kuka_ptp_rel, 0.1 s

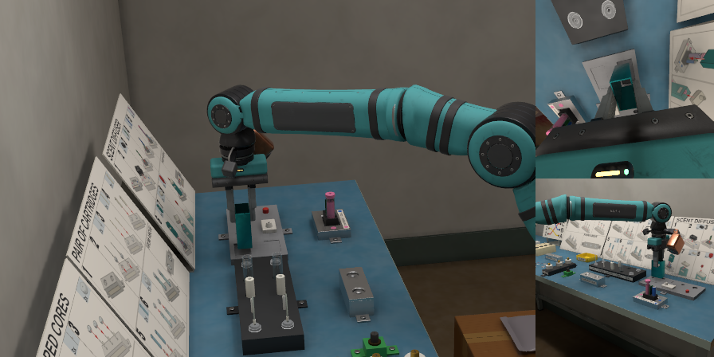R joints 25 29 66 0 85 53, 859 -367 89, 0 0 -100, 98 21 0, 29. Camera 541 1270 818, 15 -92 -37, -99 -13 -6

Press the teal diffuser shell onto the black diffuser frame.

PTP_REL {A1 1.12, A2 -0.94, A3 0.43, A4 0.00, A5 0.51, A6 -1.12}
GRIP(17.7)
